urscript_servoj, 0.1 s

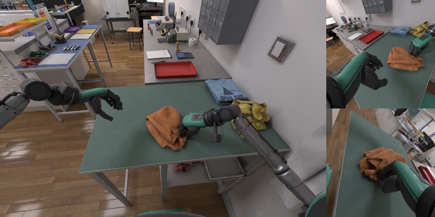R joints 7 34 -16 112 58 -70 -35, 413 -144 916, 4 6 -100, 50 86 7, 0, tips 17 44 121, 21 59 125, 4 59 125, -12 54 122, -28 56 110. L joints 27 57 -26 116 80 -60 14, 443 145 1060, -13 -41 -90, -87 48 -9, 40, tips 15 -19 125, 21 -74 126, 4 -75 125, -13 -74 122, -28 -77 110. Torso joints 362. Base. Head -5 44. Camera 93 -7 1422, 70 -6 -71, -9 -100 0
servoj([0.1183, 0.5984, -0.2771, 1.9635, 1.0171, -1.2281, -0.6083]) # right
rq_move(255) # right
set_thumb([0.017, 0.044, 0.121]) # right
set_index([0.021, 0.059, 0.125]) # right
set_middle([0.004, 0.059, 0.125]) # right
set_ring([-0.012, 0.054, 0.122]) # right
set_little([-0.028, 0.056, 0.110]) # right
servoj([0.4767, 0.9994, -0.4565, 2.0317, 1.4037, -1.0430, 0.2474]) # left
rq_move(149) # left
set_thumb([0.015, -0.019, 0.125]) # left
set_index([0.021, -0.074, 0.126]) # left
set_middle([0.004, -0.075, 0.125]) # left
set_ring([-0.013, -0.074, 0.122]) # left
set_little([-0.028, -0.077, 0.110]) # left
set_torso([0.362])
set_base([0.000, 0.000, 0.0000])
set_head([-0.0870, 0.7683])

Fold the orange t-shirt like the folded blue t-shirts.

servoj([0.1228, 0.5996, -0.2775, 1.9614, 1.0178, -1.2349, -0.6052]) # right
set_thumb([0.019, 0.064, 0.111]) # right
set_index([0.020, 0.042, 0.119]) # right
set_middle([0.005, 0.051, 0.121]) # right
set_ring([-0.012, 0.053, 0.122]) # right
servoj([0.4785, 0.9980, -0.4577, 2.0314, 1.4022, -1.0441, 0.2487]) # left
set_ring([-0.013, -0.075, 0.122]) # left
set_little([-0.028, -0.077, 0.109]) # left
set_base([0.000, 0.000, -0.0006])
